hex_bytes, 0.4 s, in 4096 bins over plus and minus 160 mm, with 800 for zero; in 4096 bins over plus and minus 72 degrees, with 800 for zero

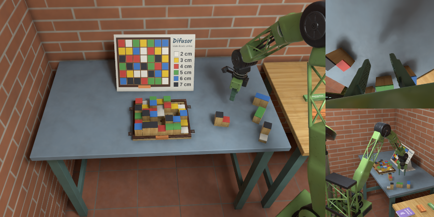R 364 997 969, 0 100 0, 46 0 89, 50. Base. Camera 1074, 0 75 66, 100 -1 0

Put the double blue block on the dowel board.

80080080080080080084452A3E47FA
